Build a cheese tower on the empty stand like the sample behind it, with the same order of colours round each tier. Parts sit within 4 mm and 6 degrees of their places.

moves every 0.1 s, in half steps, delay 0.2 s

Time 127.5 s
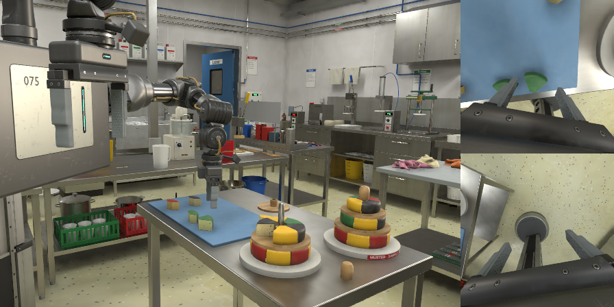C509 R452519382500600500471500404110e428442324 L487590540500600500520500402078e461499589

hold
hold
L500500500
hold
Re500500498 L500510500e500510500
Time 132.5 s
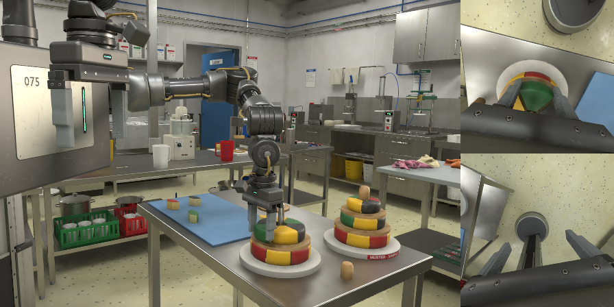C509 R452519382500600500471500404110e428442324 L522591479500600500444500583061e508494531

L497500497
L482500488
L468498479
L471498482
hold
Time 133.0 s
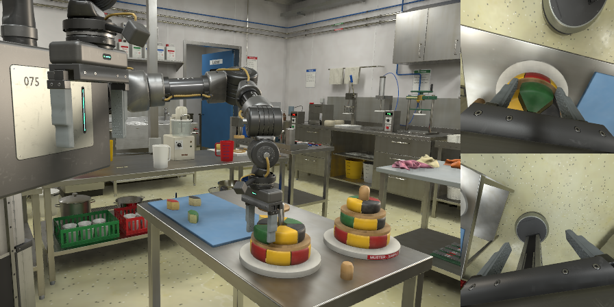C509 R452519382500600500471500404110e428442324 L521591478500600500444500583075e508494531

hold
L500500502500500500460
L500500502500500500460
L500500500500500500460
L500500500500500500466
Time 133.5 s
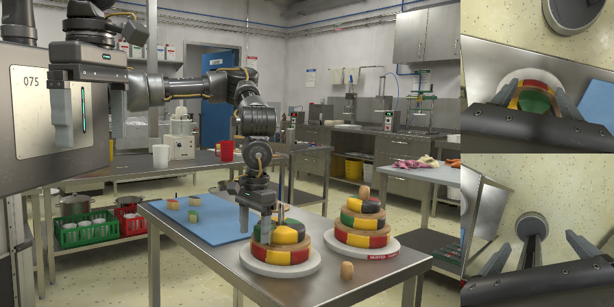C509 R452519382500600500471500404110e428442324 L518591476500600500444500583074e509494529

hold
hold
L502500500
L509500506
L516498510
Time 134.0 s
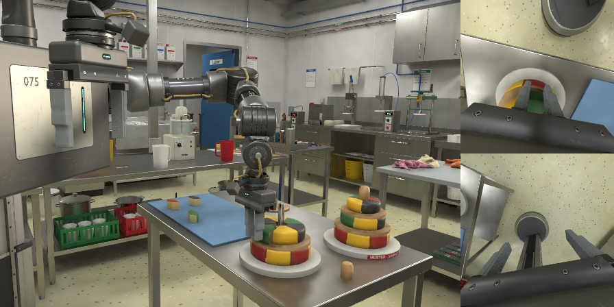C509 R452519382500600500471500404110e428442324 L518591476500600500444500583026e509494530

L518498512
L516500510
L509500506
L503500503
hold
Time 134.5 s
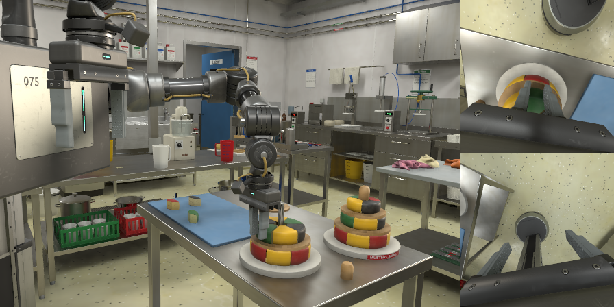C509 R452519382500600500471500404110e428442324 L521591478500600500444500583026e508494531

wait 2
L494482499500498500500e499482496
L488460497500496500500
L484434509500490502500
L485424532500482502500
L497442571497468503500
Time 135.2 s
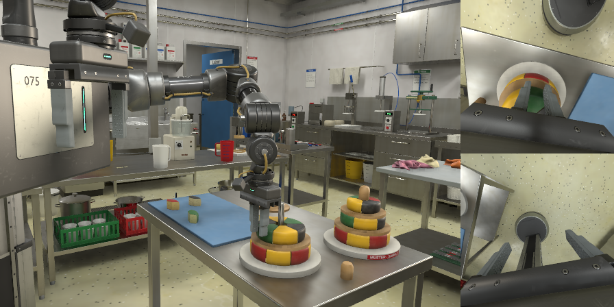C509 R453519382500600500471500404110e428442324 L520588478500600500443500582026e508491531

L511472603495454505500
L521502623492440509500
L526516624490432508524
L529522621490426506500
L529520615491424504500e437526593
